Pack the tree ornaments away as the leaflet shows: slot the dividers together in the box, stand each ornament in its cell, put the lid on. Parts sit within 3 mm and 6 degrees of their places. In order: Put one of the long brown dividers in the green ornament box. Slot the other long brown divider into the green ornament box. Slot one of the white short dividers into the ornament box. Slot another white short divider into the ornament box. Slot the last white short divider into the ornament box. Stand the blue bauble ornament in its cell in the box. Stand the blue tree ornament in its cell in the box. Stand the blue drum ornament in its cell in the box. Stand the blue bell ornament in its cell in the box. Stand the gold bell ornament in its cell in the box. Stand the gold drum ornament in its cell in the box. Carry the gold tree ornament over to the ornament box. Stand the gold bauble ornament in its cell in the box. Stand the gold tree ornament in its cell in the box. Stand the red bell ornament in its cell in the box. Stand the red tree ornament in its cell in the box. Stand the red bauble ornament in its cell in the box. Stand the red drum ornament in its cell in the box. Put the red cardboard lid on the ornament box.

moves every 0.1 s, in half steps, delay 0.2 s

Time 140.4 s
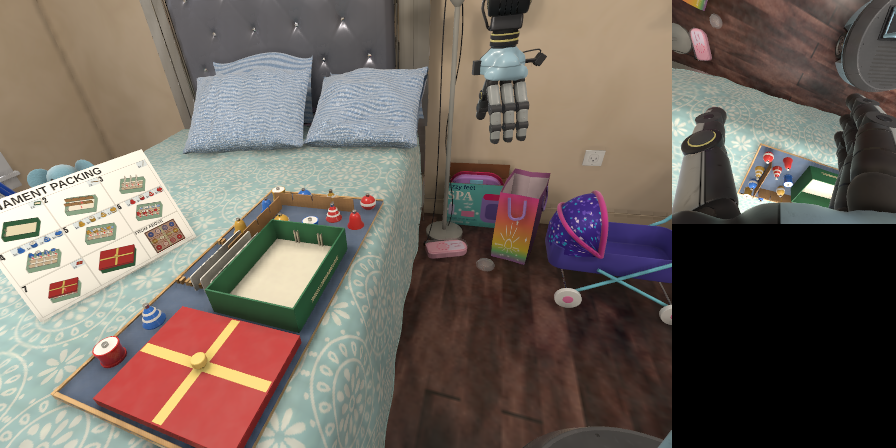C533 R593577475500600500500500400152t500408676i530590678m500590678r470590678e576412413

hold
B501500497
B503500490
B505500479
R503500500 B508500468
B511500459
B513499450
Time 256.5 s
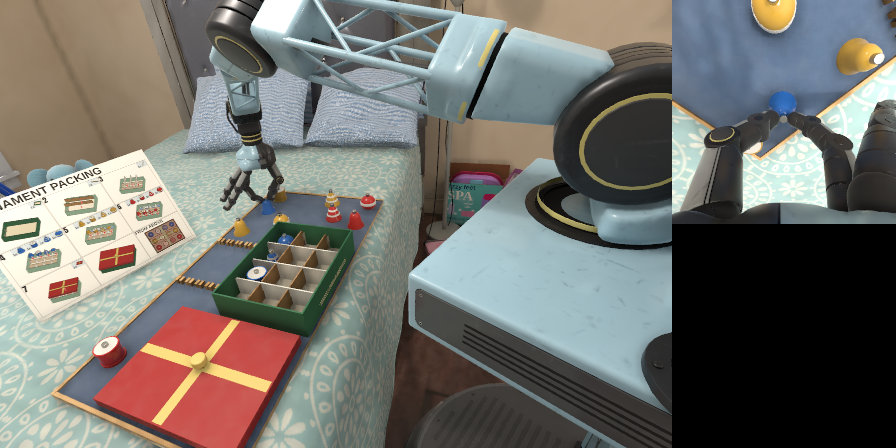C533 R428625499497600499408497462009t500482676i530618662m500514678r470621660e469506404

R500498500t500504499i500502499r500494505
Rr500496503
R500496500t500505498m500493497r500497502
R500494500t500506498i500497502m500492497
R500492500t500507498i500495504m500491497r500496502
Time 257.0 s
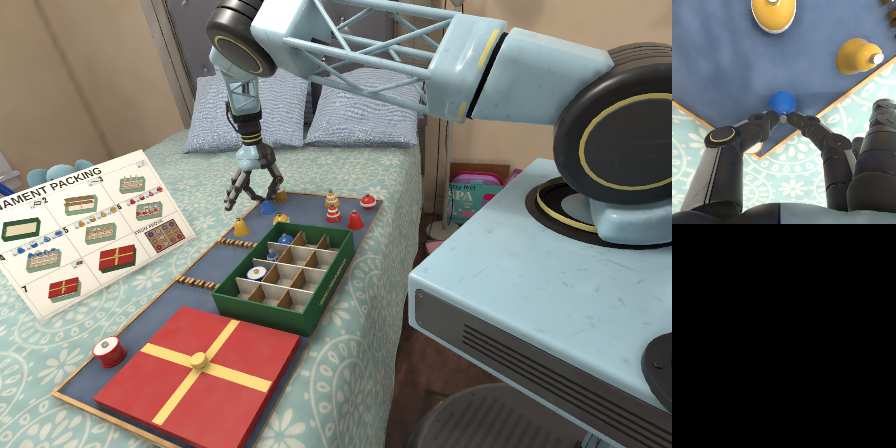C533 R428625499497600499408497462008t500482676i530617664m500514678r470612667e469506404

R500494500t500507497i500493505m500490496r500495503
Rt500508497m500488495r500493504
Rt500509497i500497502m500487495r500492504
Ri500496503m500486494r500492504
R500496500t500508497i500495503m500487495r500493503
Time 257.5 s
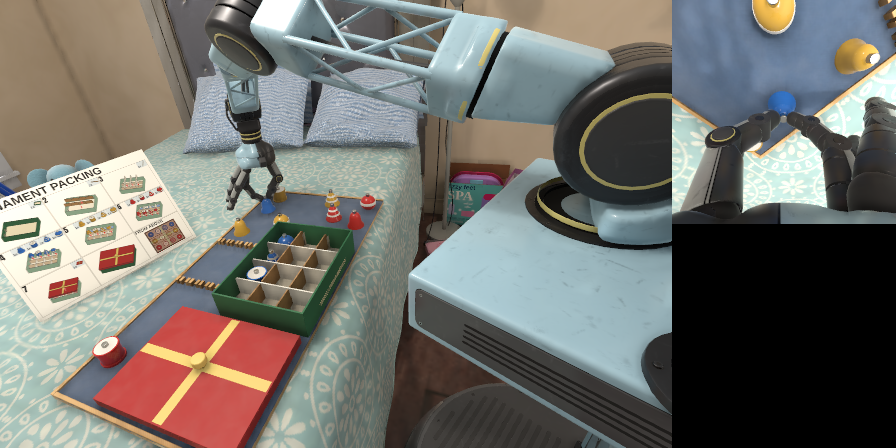C533 R428624499497600499408497462007t500483675i530609669m500513678r470605671e469505404

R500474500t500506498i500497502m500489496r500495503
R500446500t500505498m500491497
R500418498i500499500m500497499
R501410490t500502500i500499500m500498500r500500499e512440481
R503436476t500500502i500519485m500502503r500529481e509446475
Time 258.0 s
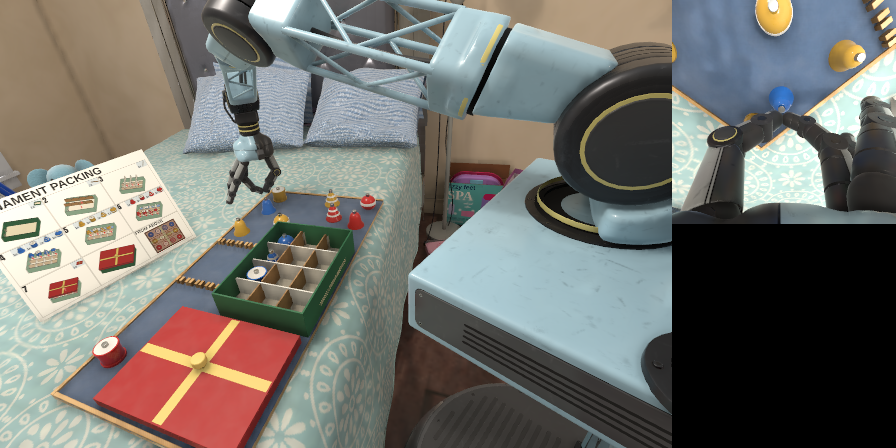C533 R428616499497600499408497462000t500487674i530606671m500507676r470596676e469501403

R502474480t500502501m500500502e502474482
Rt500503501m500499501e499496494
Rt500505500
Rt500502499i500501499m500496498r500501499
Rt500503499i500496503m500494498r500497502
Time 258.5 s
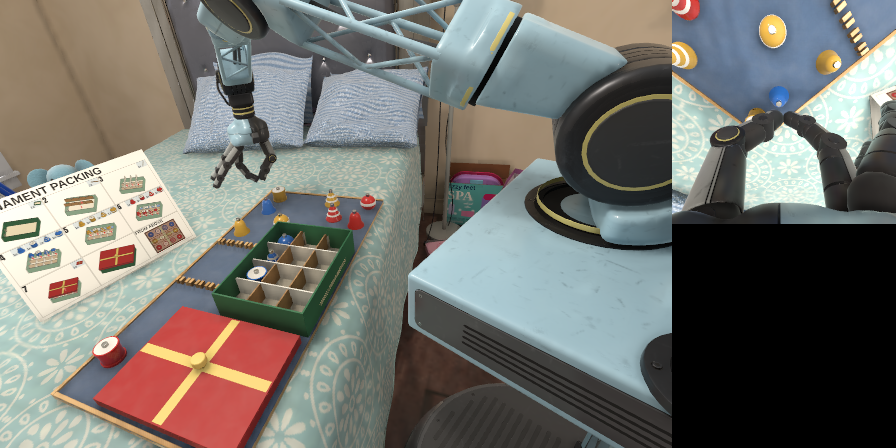C533 R428605496497600499408497462000t500487676i530623658m500508678r470624658e471491398

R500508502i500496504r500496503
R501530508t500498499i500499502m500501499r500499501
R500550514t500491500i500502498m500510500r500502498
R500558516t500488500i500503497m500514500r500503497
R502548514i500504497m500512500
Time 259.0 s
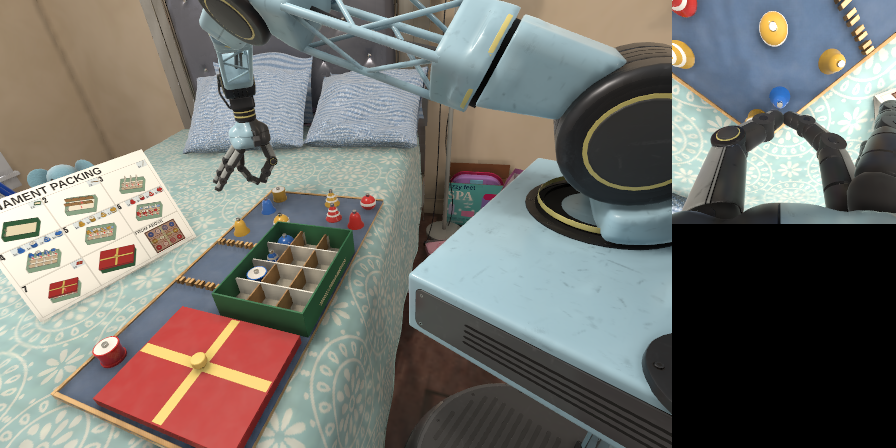C533 R428609497497600499408497462000t500487676i530622659m500509678r470622659e470494399

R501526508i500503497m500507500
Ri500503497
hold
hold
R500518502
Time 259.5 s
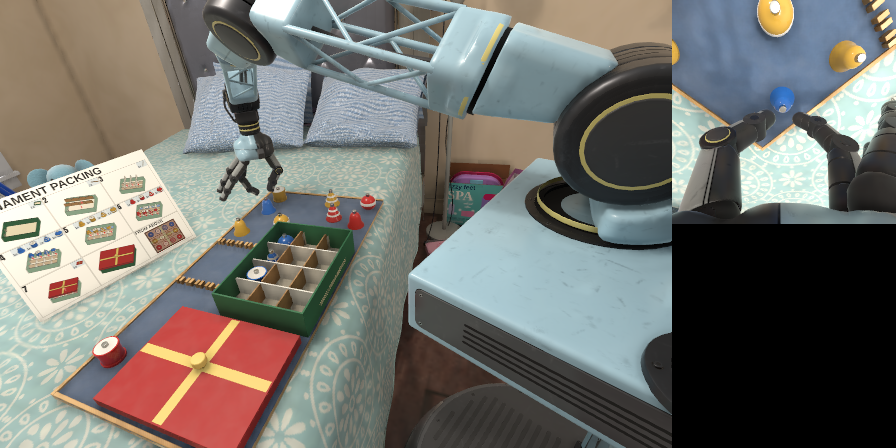C533 R428617499497600499408497462022t500476676i530624658m500522678r470624657e470501403

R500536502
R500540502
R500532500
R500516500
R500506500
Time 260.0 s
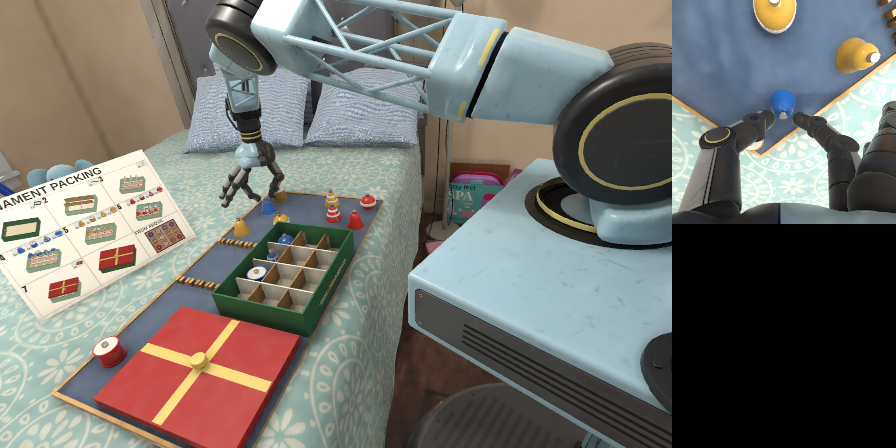C533 R428624500497600499408497462023t500476676i530624657m500522678r470624657e469505404

hold
hold
Rt500502500m500499500
Rt500506500m500496500
hold
Rt500506500m500496500
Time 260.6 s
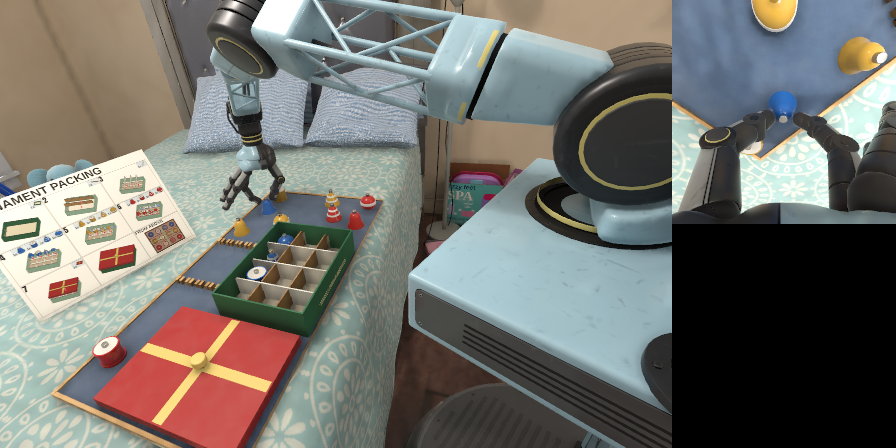C533 R428625500497600499408497462022t500476676i530624657m500522678r470624657e469506404

Rt500501500m500499500
Rt500504498i500499501m500495498r500499501
Rt500505498i500495505m500492497r500496503
Ri500493506m500492497r500495504
Ri500493506r500495504
R500500500t500504499m500496499r500496503
Ri500497502m500496499r500496503
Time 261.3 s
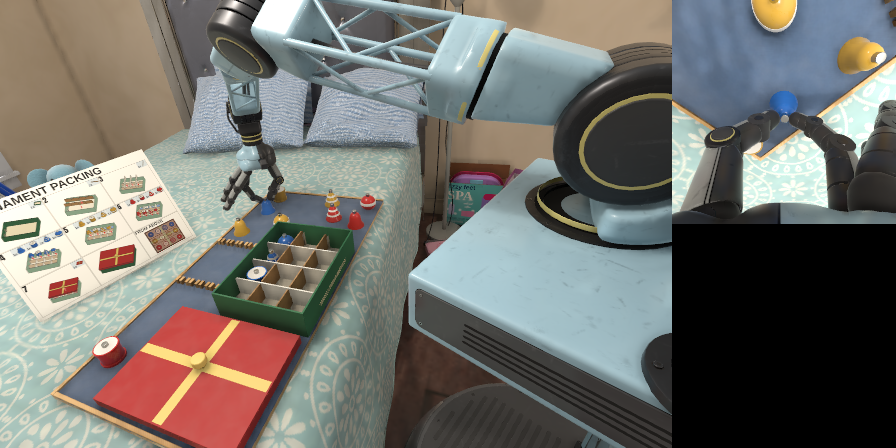C533 R428625500497600499408497462010t500483675i530620661m500516677r470621659e469506404

R500498500r500496503
R500496500i500499501m500495499r500497503
R500494500i500497502m500494498r500497503
R500492500t500505498m500493497r500495504
Rt500506498m500492497r500492505
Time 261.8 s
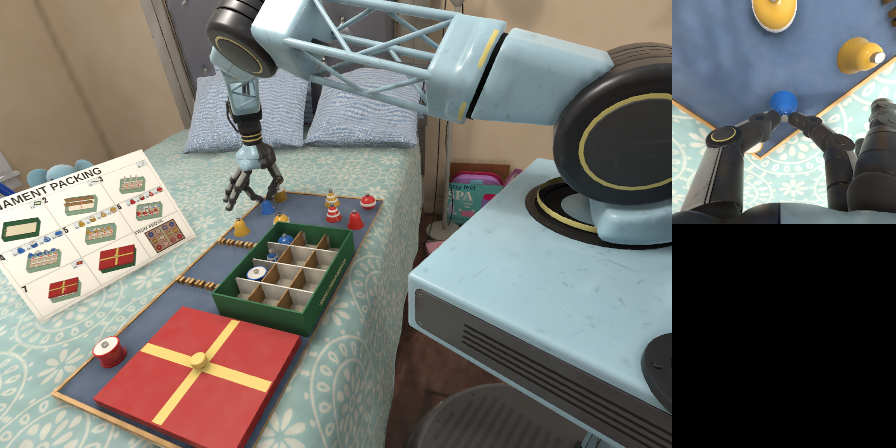C533 R428625500497600499408497462008t500484675i530615665m500516677r470615664e469506404

Ri500495503m500491497r500492505
Rt500507497i500493504m500489496r500492505
Rt500508497i500492505m500488495r500493504
R500494500i500492504m500489496r500492504
R500472500t500506498i500492504m500491497r500493504
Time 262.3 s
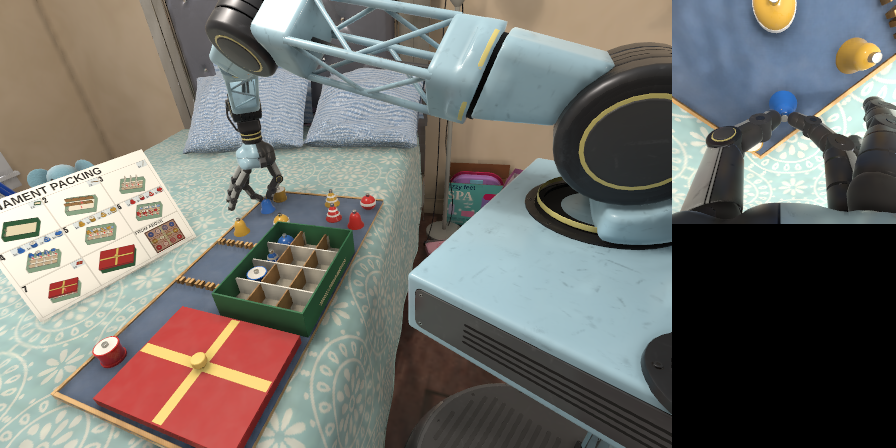C533 R428624500497600499408497462007t500484675i530607670m500515677r470605671e469505404

R500446500t500504498i500494503m500492497r500494503e509464495
R502420498t500504499i500495502m500493498
R503408492t500503499i500498501m500494498r500499500
R501426458500498500500i500501500m500495498r500502499
R503456424t500503499i500504499r500504498
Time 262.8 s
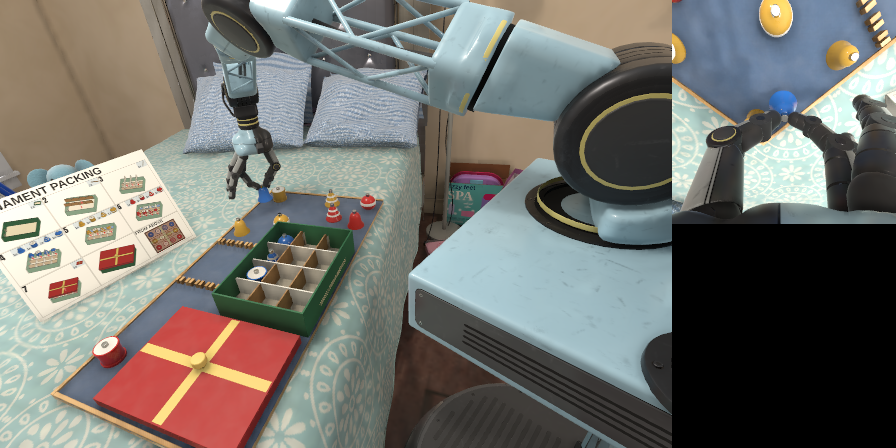C533 R428611499497600499408497462007t500484675i530596675m500515677r470596676e470498402

R504482402498500500500i500504498r500505498
R505494398498500500500i500504498r500505498e497440427
R505500396498500500500i500504498r500504498
R505498394i500503498r500503498
R505500396498498500500
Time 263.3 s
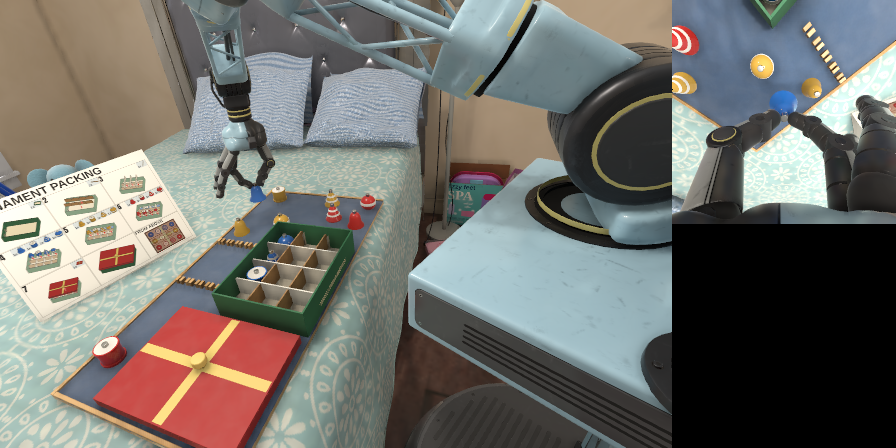C533 R429602477495600499408495461008t500484676i530602673m500515677r470602673e470481385

R505500398498498502500t500502499i500502498m500496498r500502499
R505500396r500502499
R505498396i500502499
R505498396498500500500m500496499r500501499
R505500396e520460438
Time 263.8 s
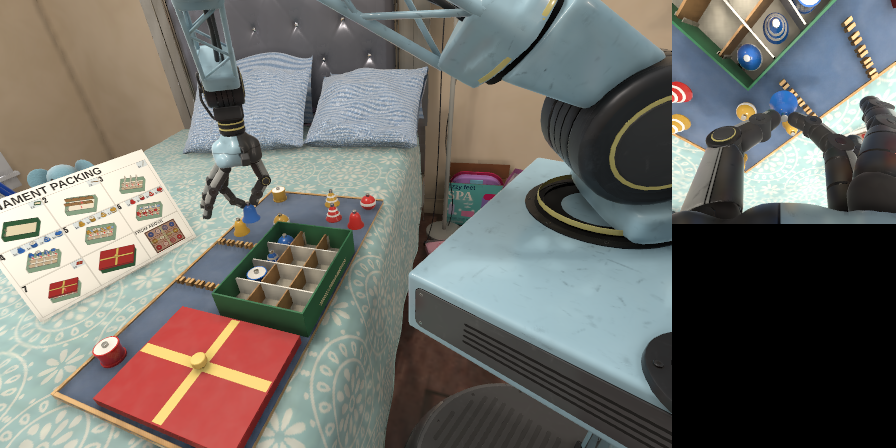C533 R430602449494600498408494461008t500484675i530605671m500515677r470605671e471468366

R505500396498500500500
R505498398
R505498396498500502500
R505500396
R505502396
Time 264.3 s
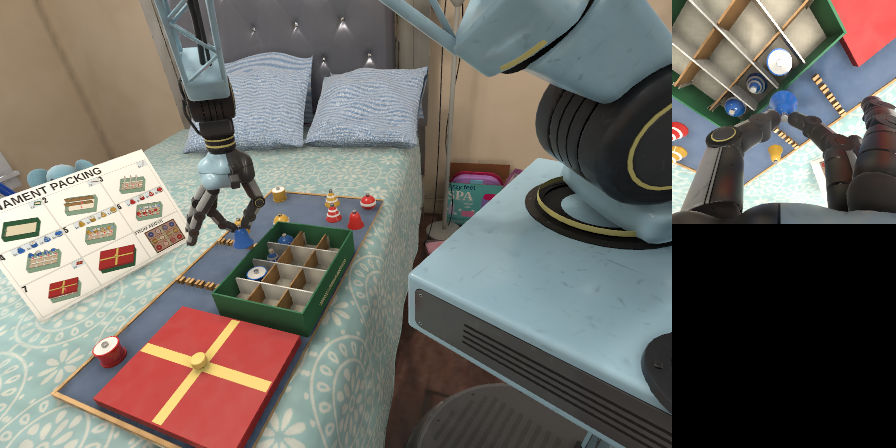C533 R431602420493600497408492461008t500484675i530606670m500515677r470606670e476458348

R504506400500498500500
R504512418
R505516442498500500500
R502512470
hold
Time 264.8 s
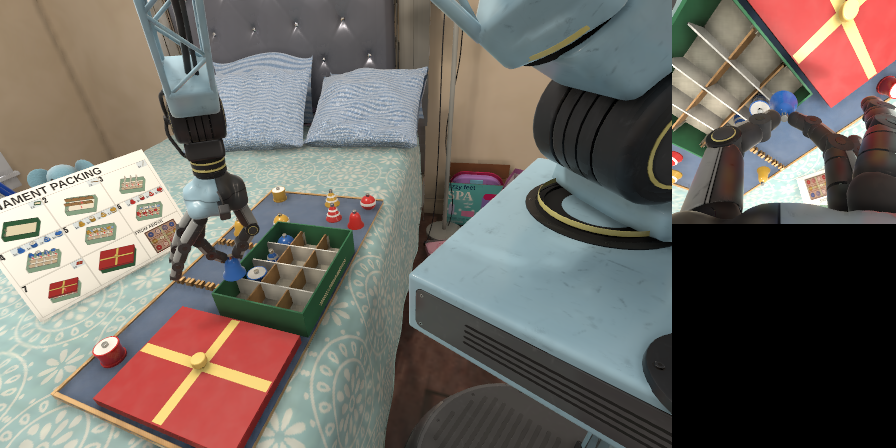C533 R432604395492600497409491460008t500483675i530606670m500515677r470606670e481451332

hold
R500500502
R500504500
R500520502
R498540504e480520518
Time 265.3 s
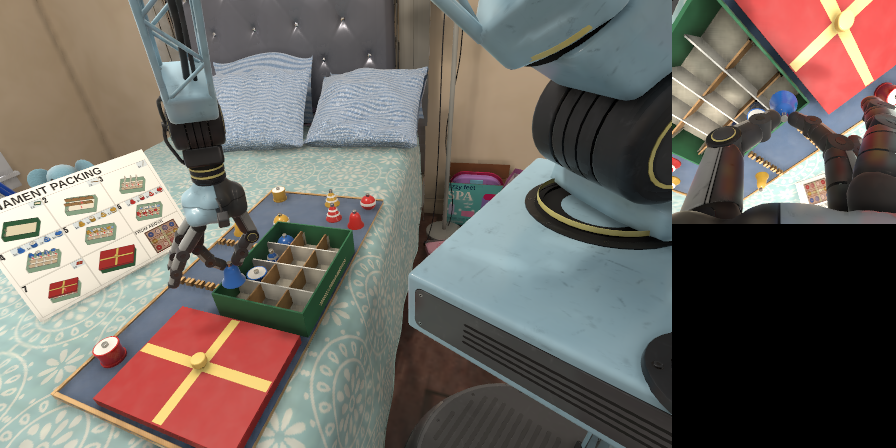C533 R432605392492600496409491461008t500483675i530606670m500515677r470606670e481451330

R498560502e471530523
R500566500e469536522
R502554500e475530519
R500536500e484518514
R500522500
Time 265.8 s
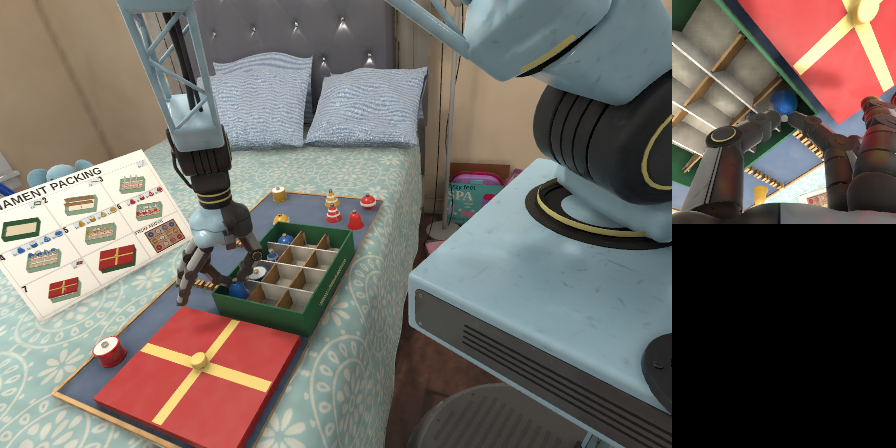C533 R432619393492600496409491461008t500483675i530606671m500515677r470606670e475458334

R500514500
R502508500
R502502500
hold
hold
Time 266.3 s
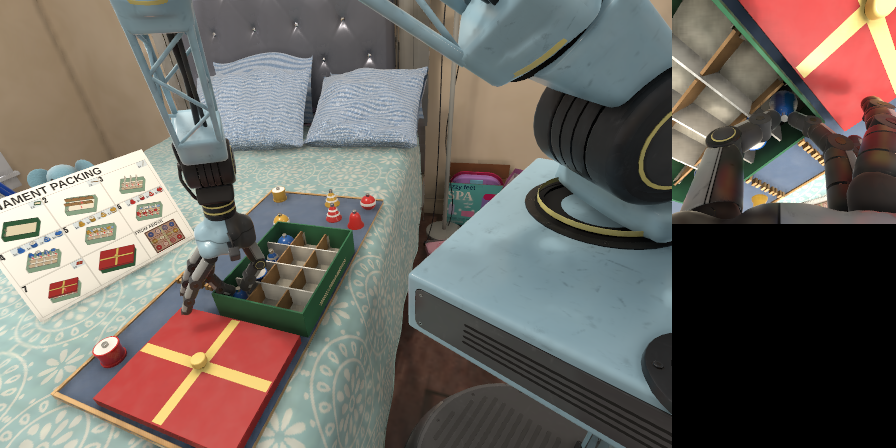C533 R432624393492600496409491460008t500483675i530606671m500515677r470606670e472462337

Rt500501500m500498499
Rt500501500m500501500
Rt500499500
Rm500501500
Rt500498500m500501500
Rm500502500
